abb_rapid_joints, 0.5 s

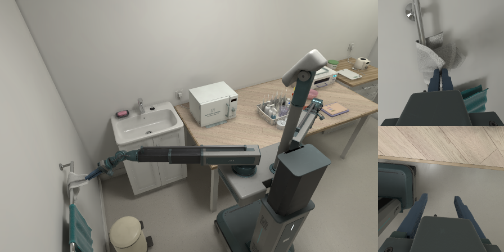R joints 60 26 37 0 -91 -60, 280 -567 922, -1 1 -100, 0 -100 -1, 56. L joints 66 161 159 -42 -33 -43, 338 1048 1064, 0 92 -40, 0 -40 -92, 4. Torso joints 671. Camera -681 772 2139, 72 -26 -64, -37 -93 -4
T_ROB_R: MoveAbsJ [60.0,25.5,36.7,0.1,-90.8,-60.1], vmax, fine, tool0;
T_ROB_R: g_MoveTo 55.9;
T_ROB_L: MoveAbsJ [66.5,161.1,158.8,-42.0,-32.8,-42.9], vmax, fine, tool0;
T_ROB_L: g_MoveTo 4.2;
Set_torso [670.7];

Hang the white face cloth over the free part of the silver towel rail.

T_ROB_L: MoveAbsJ [68.1,188.3,186.0,-22.6,-46.0,-59.1], vmax, fine, tool0;
T_ROB_L: g_MoveTo 0.0;
